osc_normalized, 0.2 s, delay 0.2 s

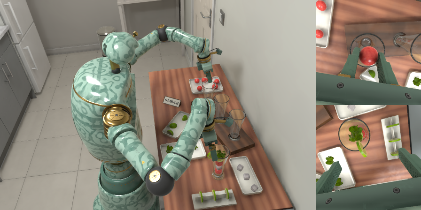R 441 -316 238, 18 1 -98, 0 -100 -1, 110. L 551 178 222, 22 0 -98, 0 -100 0, 33. Base. Camera 228 -1043 1083, 2 77 -64, 99 -9 -8

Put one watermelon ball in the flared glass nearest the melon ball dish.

[0.000, 0.000, 0.000, 0.000, 0.000, 0.000, -1.00, -0.001, -0.001, -0.121, 0.000, 0.000, 0.000, 0.44, 0.000, 0.000, 0.000]
